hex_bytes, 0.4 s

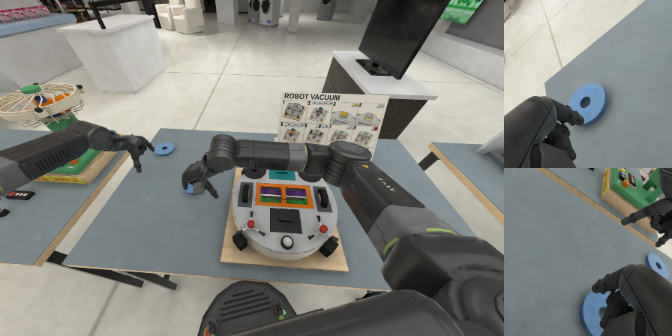R -172 483 323, 1 100 0, -95 1 30, 71, tips 15 -12 123, 15 106 124, 6 43 74, -10 40 66, -21 39 59. L -421 484 477, 0 100 0, -5 0 -100, 72, tips 15 12 123, 15 -106 124, 6 -43 74, -10 -40 66, -21 -39 59. Base. Head -11 46. Camera 1381, 1 75 67, 100 -1 0

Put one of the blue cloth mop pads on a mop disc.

7FB7DE7F77F88028004188008008008008008008008008008008008008008008008238067ED8017F780040D8008008008008008008008008008008008008008008008B89D7730800800
